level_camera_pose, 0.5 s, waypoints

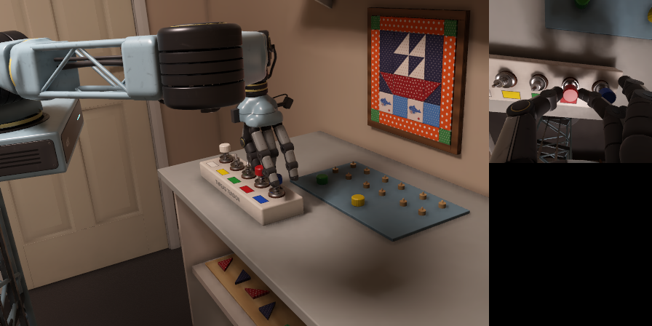R 3 443 1176, 0 100 0, 49 0 -87, 24, tips 0 -25 176, 30 94 176, 0 22 178, -30 108 170. Base. Camera 541, -3 35 94, 100 8 0
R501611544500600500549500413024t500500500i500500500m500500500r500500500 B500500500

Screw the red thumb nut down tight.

R501610544500600500548500412031t500495499i500507497m500506500r500503498
